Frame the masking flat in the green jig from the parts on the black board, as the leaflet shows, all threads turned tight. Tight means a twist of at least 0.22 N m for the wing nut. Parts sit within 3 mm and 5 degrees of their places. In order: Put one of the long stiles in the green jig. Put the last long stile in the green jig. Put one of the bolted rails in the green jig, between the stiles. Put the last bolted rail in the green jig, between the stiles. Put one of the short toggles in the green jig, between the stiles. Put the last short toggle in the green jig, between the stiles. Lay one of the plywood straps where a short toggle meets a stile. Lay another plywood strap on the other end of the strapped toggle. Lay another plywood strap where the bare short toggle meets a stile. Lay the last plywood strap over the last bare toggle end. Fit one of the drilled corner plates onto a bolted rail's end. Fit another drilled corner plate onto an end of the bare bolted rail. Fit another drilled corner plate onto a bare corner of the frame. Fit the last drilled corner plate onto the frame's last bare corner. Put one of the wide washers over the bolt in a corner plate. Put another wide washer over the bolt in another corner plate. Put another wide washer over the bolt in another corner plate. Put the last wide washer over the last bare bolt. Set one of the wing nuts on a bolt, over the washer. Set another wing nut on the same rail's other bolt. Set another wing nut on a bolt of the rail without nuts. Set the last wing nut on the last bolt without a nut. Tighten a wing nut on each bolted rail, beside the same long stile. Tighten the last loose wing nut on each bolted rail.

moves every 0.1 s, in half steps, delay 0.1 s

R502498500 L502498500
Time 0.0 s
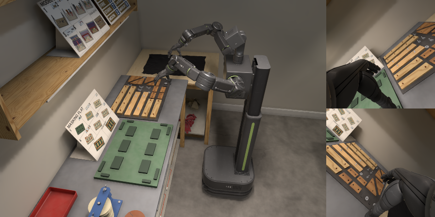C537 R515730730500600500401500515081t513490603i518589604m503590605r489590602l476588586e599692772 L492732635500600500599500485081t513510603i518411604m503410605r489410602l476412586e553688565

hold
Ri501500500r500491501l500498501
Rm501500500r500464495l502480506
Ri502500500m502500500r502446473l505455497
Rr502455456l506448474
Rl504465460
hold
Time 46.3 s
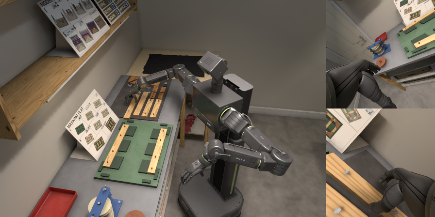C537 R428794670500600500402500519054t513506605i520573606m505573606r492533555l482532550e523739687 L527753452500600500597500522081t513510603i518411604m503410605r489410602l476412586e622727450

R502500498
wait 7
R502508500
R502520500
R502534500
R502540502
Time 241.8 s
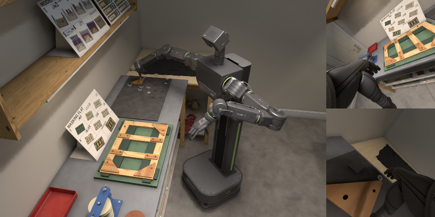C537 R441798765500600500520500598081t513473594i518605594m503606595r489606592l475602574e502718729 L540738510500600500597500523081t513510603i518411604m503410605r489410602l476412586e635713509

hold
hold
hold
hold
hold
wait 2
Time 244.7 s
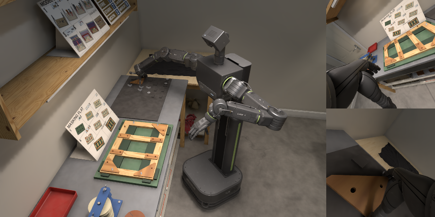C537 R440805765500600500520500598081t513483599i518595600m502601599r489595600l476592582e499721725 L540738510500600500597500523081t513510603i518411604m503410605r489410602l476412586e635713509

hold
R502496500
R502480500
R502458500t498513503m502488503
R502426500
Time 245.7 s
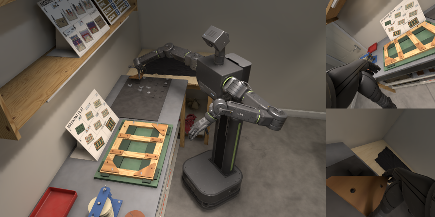C537 R440788763500600500517500599081t512484600i518595600m503601599r489594600l476591583e506716732 L540738510500600500597500523081t513510603i518411604m503410605r489410602l476412586e635713509

R489462469500482500500t500513504i499498501m501489503
R483466451500472500500
R474470426500458500500
R466476405498446500500
R463480393498440500500
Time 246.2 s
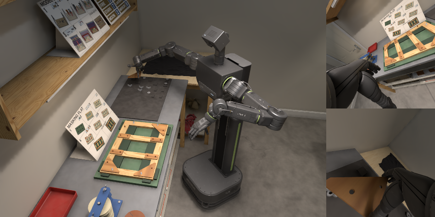C537 R436781755500600500500500600081t512482599i518595601m503600600r489594600l476591583e509715735 L540738510500600500597500523081t513510603i518411604m503410605r489410602l476412586e635713508

R461482389498436500500
R461484389500436502500
R459484390498436502500t500512504i498497501m501487503
R461484391498436500500
R463484391498436500500
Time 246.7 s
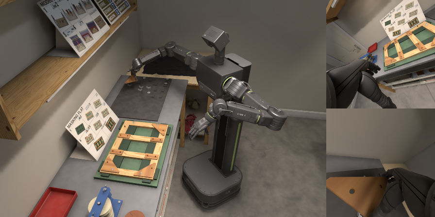C537 R428778733500600501457500590081t513482599i518595601m503600600r489594600l476591583e508714734 L540738510500600500597500523081t513510603i518411604m503410605r489410602l476412586e635713508

R465484391500436500500e476488482 Le500502500
R473484388498436500500
R483482387498436500500t498512503i499497500m502487503
R497484386498436500500
R509484387498436502500
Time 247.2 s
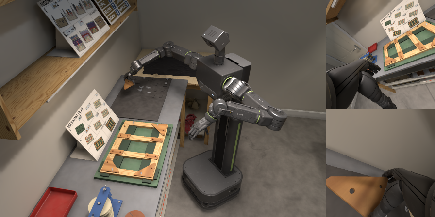C537 R421775710501600500422500562081t513482599i518594601m503600600r489594600l476591583e504713731 L540738510500600500597500523081t513510603i518411604m503410605r489410602l476412586e635713508

R515484386498436502500
R519484386498438500500
R520484383500438500500
R520484383500436500500t497510503m502485503e480488482 Le500500500
R520484383498436500500e480484478
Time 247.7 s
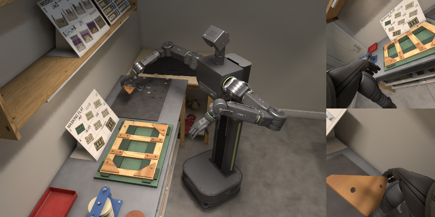C537 R423772687500600501402500522081t513483600i518595600m503600600r489594600l476591583e503712730 L540738510500600500597500523081t513510603i518411604m503410605r489410602l476412586e635713508

R521484385498436498500
R521484387498438498500
R519484392498440500500
R517486406498448500500
R513490426498458500500
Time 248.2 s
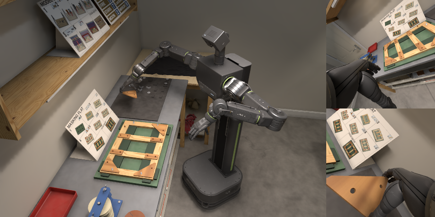C537 R426769663500600501402500478081t512482599i518595600m503600600r489594600l476591583e497709725 L540738510500600500597500523081t513510603i518411604m503410605r489410602l476412586e635713508

R509492451498472500500
hold
hold
hold
hold
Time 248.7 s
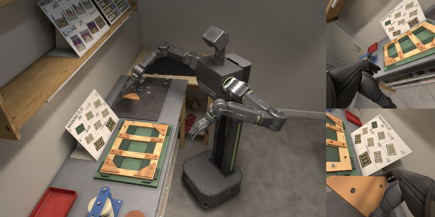C537 R428767653500600500409500459081t512482599i518595600m503600600r489594600l476591583e494708721 L540738510500600500597500523081t513510603i518411604m503410605r489410602l476412586e635714508

R502502502 L502500502
R502512502e498512498 L502512502e498510500
R502530502t499510503e498528498 L502528502e500528500
R502546502e498544496 L502548500e500544500
R502558500e496552496 L502558500e500552500
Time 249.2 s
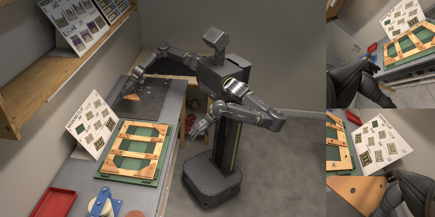C537 R428770653500600500409500459081t512482599i518595600m503600600r489594600l476591583e494710721 L540741510500600500597500523081t513510603i518411604m503410605r489410602l476412586e635715508

R502558500e498552496 L502560500e500552500
R502554500e498552496 L502554502e500550500
R502540502e500550498 L502540502e498546498
R502524502e500536500 L502524502e496532498
hold
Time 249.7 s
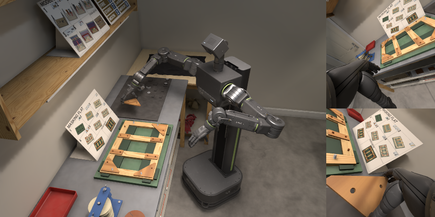C537 R428781653500600500409500459081t512482599i518595600m503600600r489594600l476591583e494720721 L540752510500600500597500523081t513510603i518411604m503410605r489410602l476412586e635726509

hold
hold
R502498498500498500500
R500498484500492500500
R499498466500482500500
R496498438500466500500
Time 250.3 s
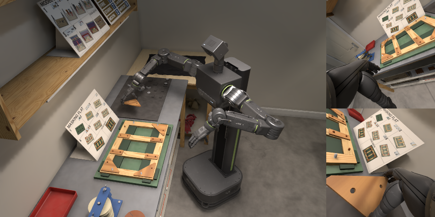C537 R428782652500600500409500458081t512482599i518595600m503600600r489594600l476591583e494722721 L540753510500600500597500523081t513510603i518411604m503410605r489410602l476412586e635728508

R493498414500452500500
R492498396500442500500
R491498386500436500500
R490498382500434500500t499510503i498496502
R490498382498434502500
